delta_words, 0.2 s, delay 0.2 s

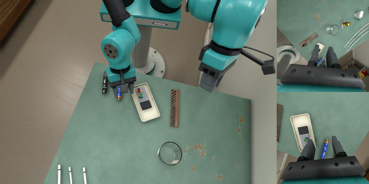R -40 624 277, 6 91 -42, -94 -9 -33, 51. L 210 430 218, -4 91 -42, -72 -32 -62, 24. Camera 1588, 3 92 40, 100 -3 0

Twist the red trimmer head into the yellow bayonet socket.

done
